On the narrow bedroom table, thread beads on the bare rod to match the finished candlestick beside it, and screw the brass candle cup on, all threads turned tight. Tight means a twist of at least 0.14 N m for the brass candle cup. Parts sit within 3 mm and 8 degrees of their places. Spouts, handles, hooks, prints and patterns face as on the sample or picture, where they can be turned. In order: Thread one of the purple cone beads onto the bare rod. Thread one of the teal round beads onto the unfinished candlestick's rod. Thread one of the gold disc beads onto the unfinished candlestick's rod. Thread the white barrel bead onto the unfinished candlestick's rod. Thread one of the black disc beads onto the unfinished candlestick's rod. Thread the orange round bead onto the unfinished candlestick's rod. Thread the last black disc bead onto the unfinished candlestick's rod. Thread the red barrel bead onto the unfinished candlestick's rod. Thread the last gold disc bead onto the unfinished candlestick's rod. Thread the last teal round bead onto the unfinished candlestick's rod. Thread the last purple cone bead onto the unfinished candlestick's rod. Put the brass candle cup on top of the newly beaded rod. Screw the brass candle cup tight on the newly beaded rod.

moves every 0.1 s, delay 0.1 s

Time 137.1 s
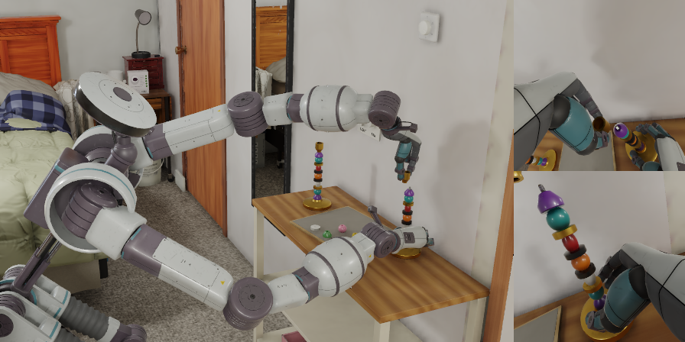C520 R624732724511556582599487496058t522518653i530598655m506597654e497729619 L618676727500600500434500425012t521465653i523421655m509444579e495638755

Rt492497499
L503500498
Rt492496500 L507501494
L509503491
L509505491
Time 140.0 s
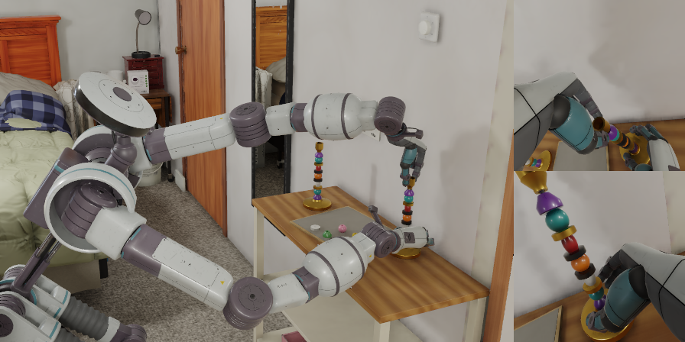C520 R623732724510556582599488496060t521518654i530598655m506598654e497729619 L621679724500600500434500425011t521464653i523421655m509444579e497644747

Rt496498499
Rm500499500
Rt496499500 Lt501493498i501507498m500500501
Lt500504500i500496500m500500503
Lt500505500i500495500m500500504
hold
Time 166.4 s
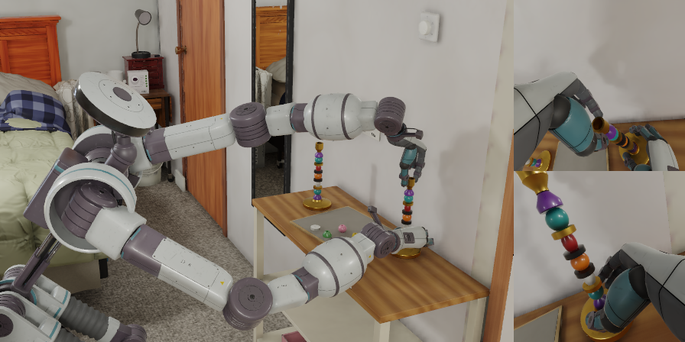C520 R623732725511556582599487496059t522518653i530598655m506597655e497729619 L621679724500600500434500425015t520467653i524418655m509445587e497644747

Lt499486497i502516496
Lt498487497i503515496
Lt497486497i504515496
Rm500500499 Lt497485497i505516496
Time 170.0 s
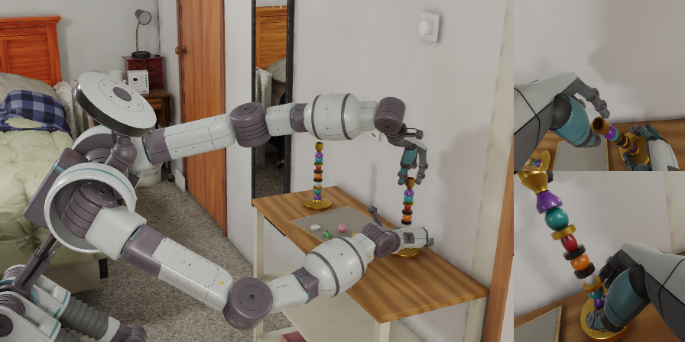C520 R623732725510556582599488496059t522519653i530598655m506598655e497729619 L621679724500600500434500425014t512465654i531418655m509445587e497644747

Lt509498499i493503499
Lt504489498i498511498
Lt503485497i501515497
Lt499486497i502515497
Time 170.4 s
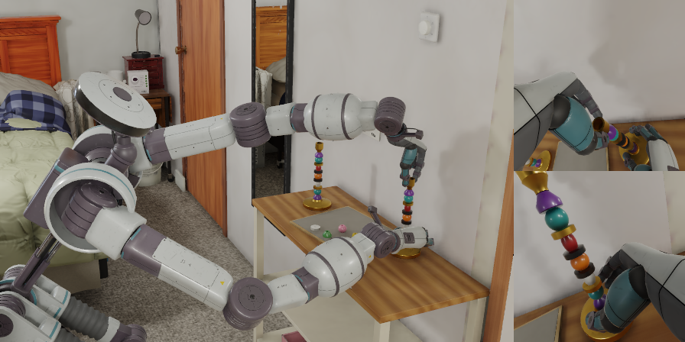C520 R623732725510556582599487496059t522518653i530598655m506598654e497729619 L621679724500600500434500425012t521464653i524420654m509445587e497644747

Lt498487497i503515497
Lt497486497i504515496
Lt497485497i505516496
Rt495502500m499499500 Lt497484497i505516495
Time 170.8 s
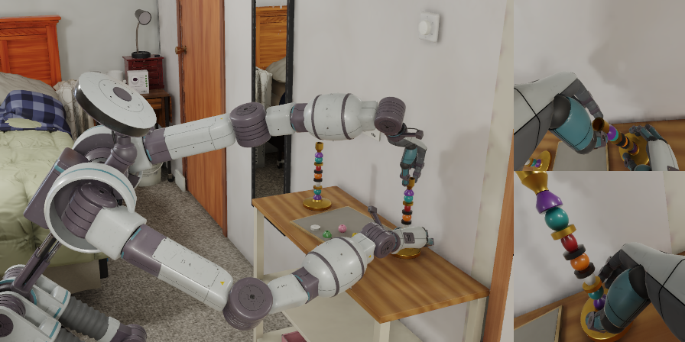C520 R623732725510556582599487496059t522518653i530598655m506598654e497729619 L621679724500600500434500425010t517463653i526421655m509445587e497644747

Lt498483497i504517495
Lt499482498i503517496
Lt501482498i501517496
L501502501i499517496
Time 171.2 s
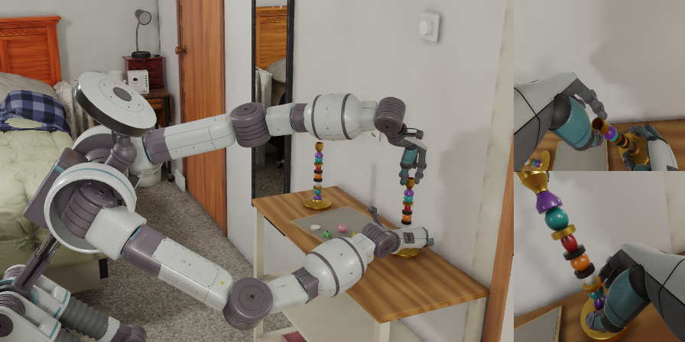C520 R623732725510556582599487496059t522518653i530598655m506598654e497729619 L621679723500600500433500425003t507458653i535425655m509445587e497644747

Lt497498500i503503499
Lt496501500i505500499
Lt496502500i504498499
Lt501505500i500495500
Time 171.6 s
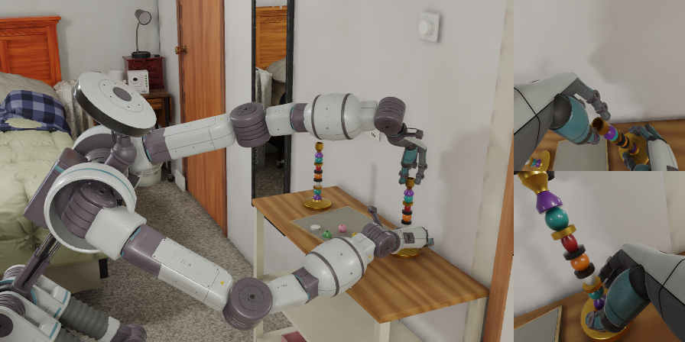C520 R623732725510556582599487496059t522518653i530598655m506598654e497729619 L621679723500600500434500425000t502457653i541428654m509445587e497644747

Lt508509500i492491500
Rm500499500 Lt515510500i486491500
Lt516508500i485493500
Lt511502500i490500500
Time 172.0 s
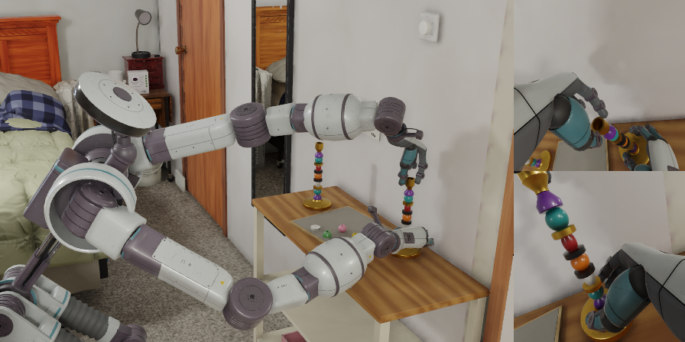C520 R623732725510556582599487496059t522518653i530598655m506598654e497729619 L621679724500600500434500425016t516467653i528417654m509445587e497644747

Lt506493499i496508499
Lt503486497i500515497
Lt499485497i502516497
Lt498486497
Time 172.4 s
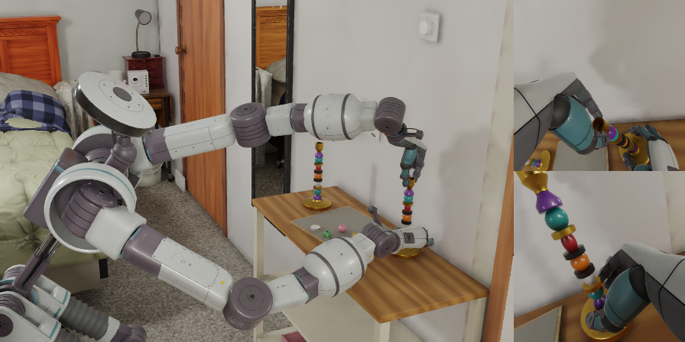C520 R623732725510556582599487496059t522518653i530598655m506598654e497729619 L621679724500600500434500425011t521464653i523420654m509445587e497644747

Lt498486497i504515496
Lt498485497i505515496
Lt497484497i505516496
Rt496502499 Lt497483497i504516495
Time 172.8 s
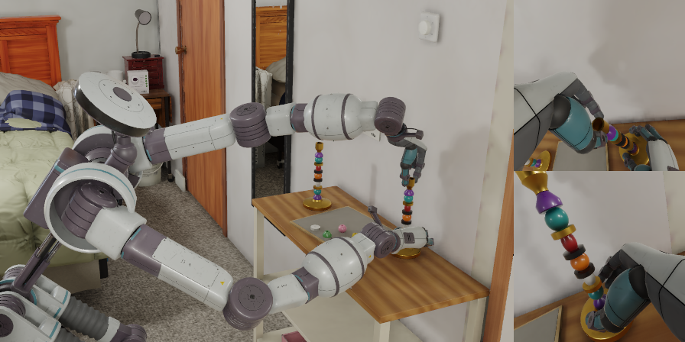C520 R623732725510556582599487496059t522518653i530598655m506598654e497729619 L621679724500600500434500425010t516463653i528421655m509445587e497644747

Lt498482497i503517495
Lt500482498i502517496
Lt502483498i500517496
Lt497497500i503504500
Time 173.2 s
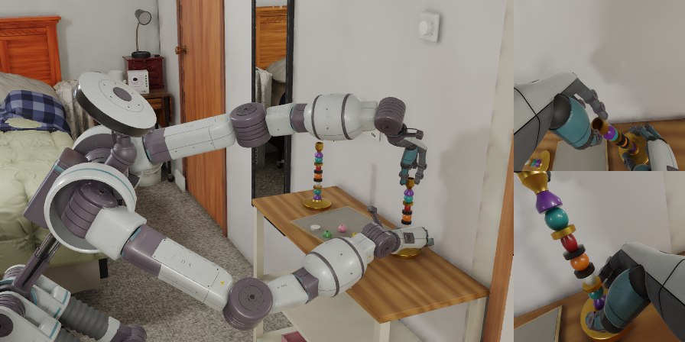C520 R623732725511556582599487496059t522518653i530598655m506598654e497729619 L621679723500600500433500425001t506457653i537427655m509445587e497644747

Lt497501500i504500499
Rt495502500 Lt496502500i505498499
Lt499503500i502497500
Lt505507500i496493500
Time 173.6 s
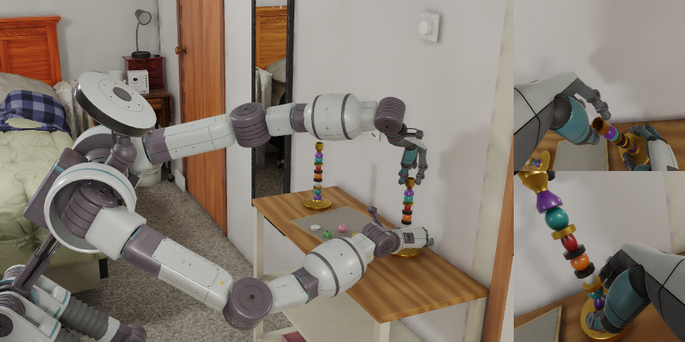C520 R623732725510556582599487496059t522518653i530598655m506598654e497729619 L621679724500600500434500425002t501458653i542427654m509445587e497644747

Lt513510500i488491500
Rm499499500 Lt516510500i484492500
Lt513505500i487497500
Lt507496499i493505499
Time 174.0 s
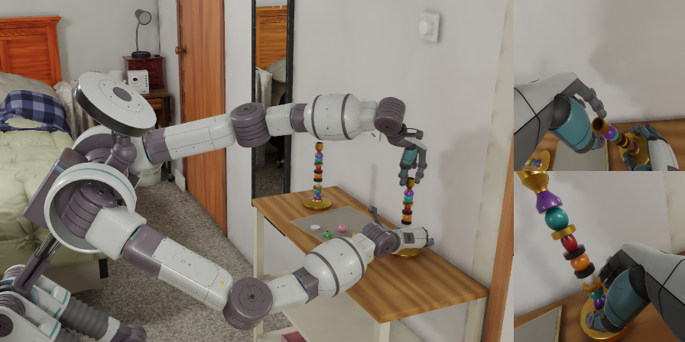C520 R623732725510556582599487496059t522518653i530598655m506598654e497729619 L621679724500600500434500425016t516468653i528417655m509445587e497644747

Lt504487498i499512498
Lt502484497i501515497
Lt498486497i502515496
Li503515496
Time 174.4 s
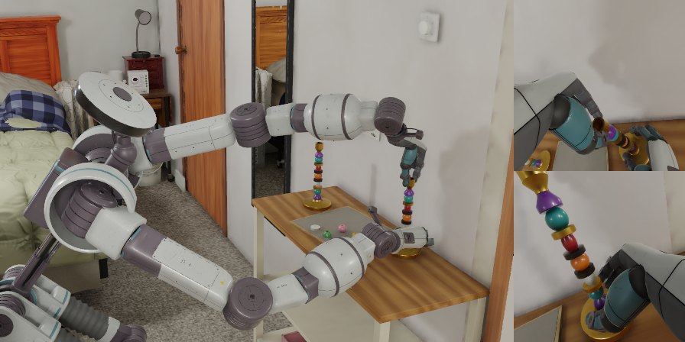C520 R623732725510556582599487496059t522518653i530598655m506598654e497729619 L621679724500600500434500425011t520464653i523420655m509445587e497644747

Lt497486497i504515496
Lt497485497i505516496
Lt497484497i506516496
Lt498483498i505517496
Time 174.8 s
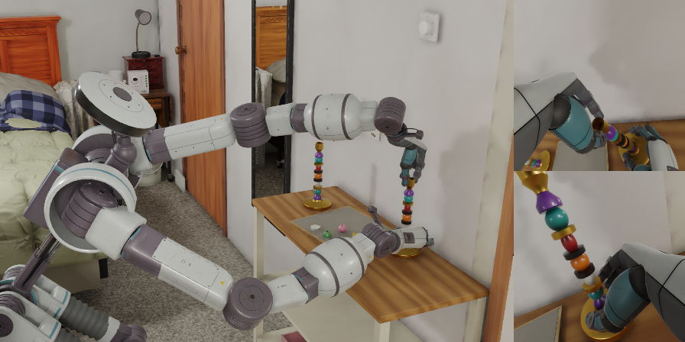C520 R623732725510556582599487496059t522518653i530598655m506598654e497729619 L621679723500600500434500425009t513462653i530422655m509445587e498644747

Lt499482498i503517496
Lt502482498i501517496
Lt503483498i499516495
Lt496499500i503502499
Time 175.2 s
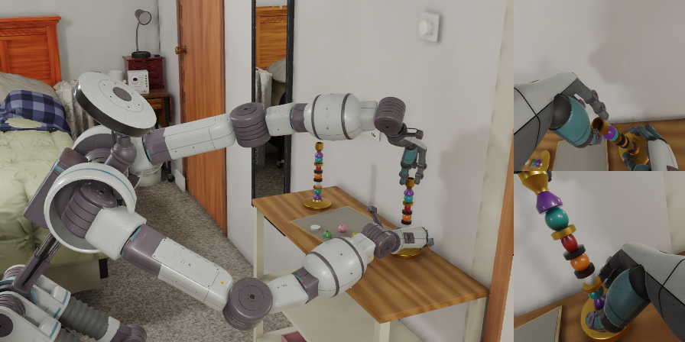C520 R623732725510556582599487496059t522518653i530598655m506598654e497729619 L621679723500600500434500425000t506456653i538427655m509445587e497644747

Lt495502500i504499500
Lt497504500i503497500
Lt503506500i499494500
Lt510509500i491491500
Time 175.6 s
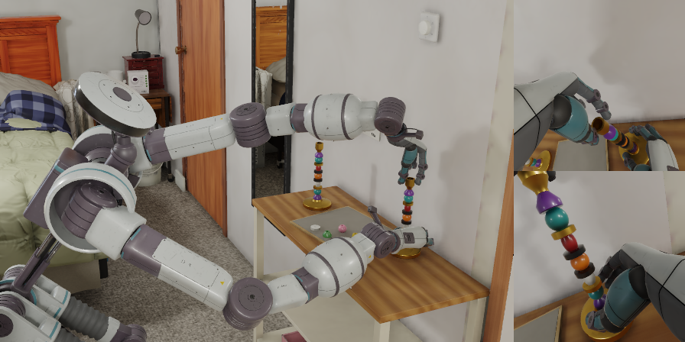C520 R623732725510556582599487496059t522518653i530598655m506598654e497729619 L621679724500600500434500425002t501458653i542426655m509445587e497644747

Lt516510500i485491500
Lt515508500i486494500
Rt496502500 Lt510500499i492502499
Lt505490498i497510498
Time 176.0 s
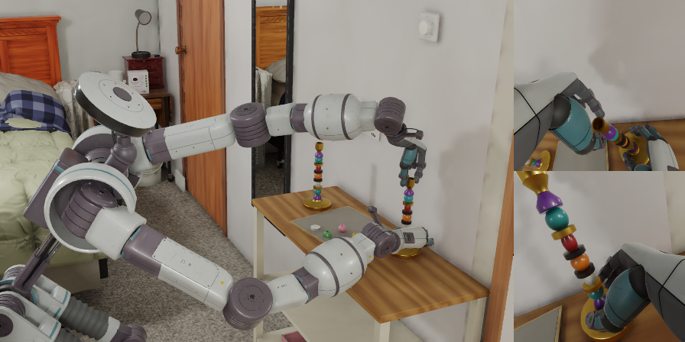C520 R623732725510556582599487496059t522518653i530598655m506598654e497729619 L621679724500600500434500425017t519468654i526417655m509445587e497644747

Lt502484497i500515497
Lt499486497i502515497
Lt498487497
Lt498486497i504515496
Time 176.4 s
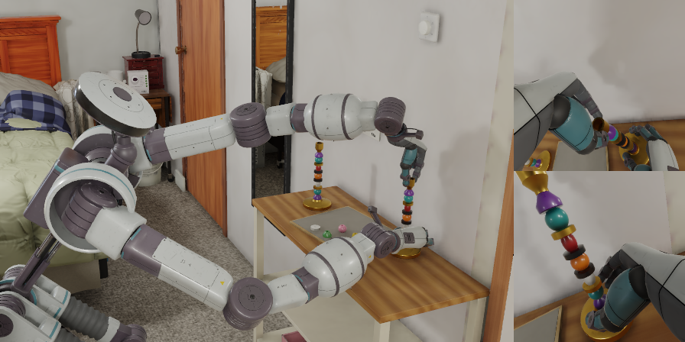C520 R623732725510556582599487496059t522518654i530598655m506598654e497729619 L621679724500600500434500425011t520464653i524420655m509445587e498644747

Lt497485497i504515496
Lt497484497i505516495
Lt498483498i505517496
Lt499482498i504517496
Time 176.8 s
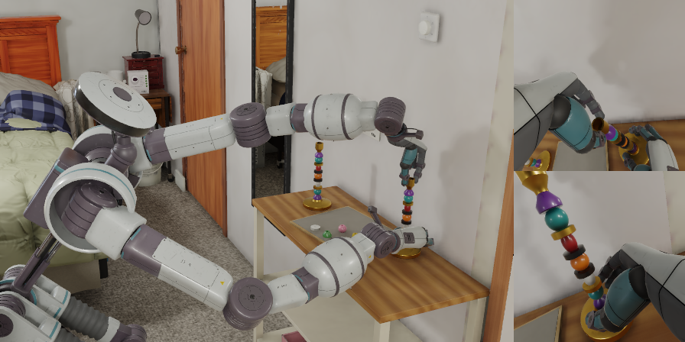C520 R623732725510556582599487496059t522518654i530598655m506598654e497729619 L621679723500600500434500425008t513462653i530422655m509445587e497644747

Rm500498500 Lt501482498i502517496
Rt496501499 Lt503483498i499516495
Lt497498500i502503500
Lt496501500i503500500
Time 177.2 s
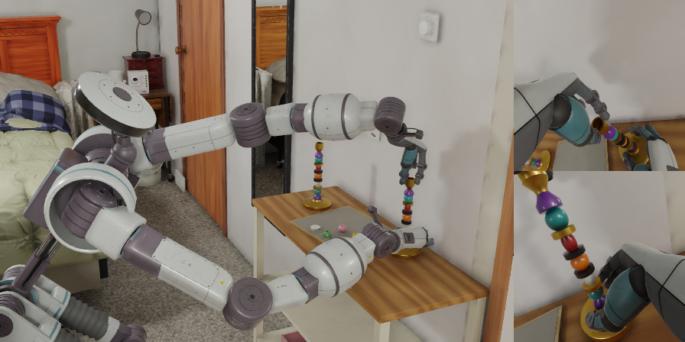C520 R623732725510556582599487496059t522518653i530598655m506598655e497729619 L621679723500600500433500425000t505456653i538428655m509445587e497644747

Lt496502500i504498500
Lt499504500i501496500
Lt506508500i494492500
Lt514510500i487491500
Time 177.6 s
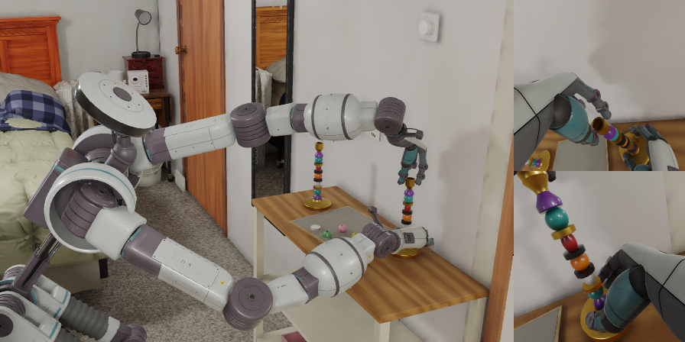C520 R623732725510556582599487496059t522518653i530598655m506598655e497729619 L621679724500600500434500425004t502459653i541425655m509445587e497644747

Lt517509500i485493500
Lt512503499i489498499
Rm499499500 Lt507494499i495506499
Lt503487498i499513498
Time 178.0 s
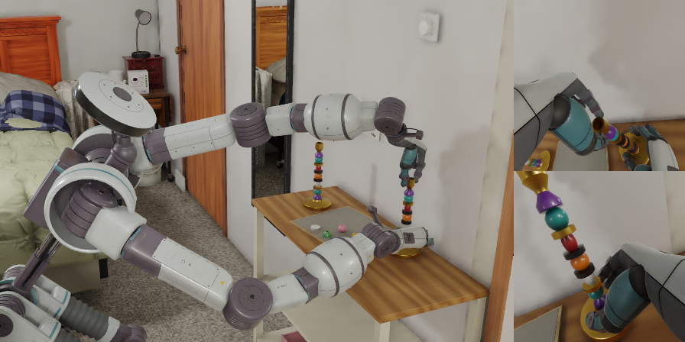C520 R623732725510556582599487496059t522518653i530598655m506598655e497729619 L621679724500600500434500425016t520467653i525418655m509445587e497644747

Lt502485497i501515497
Lt498486497i502515496
Rt495502500 Li504515496
Lt497486497i505515496
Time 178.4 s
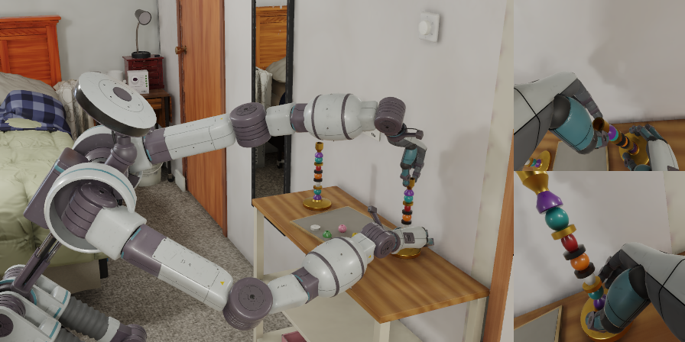C520 R623732725511556582599487496059t522518653i530598655m506598655e497729619 L621679724500600500434500425011t519463653i524420655m509445587e498644747

Lt497485497i505516496
Lt497484497i504517495
Lt499483497i504517495
Lt500482498i503517496
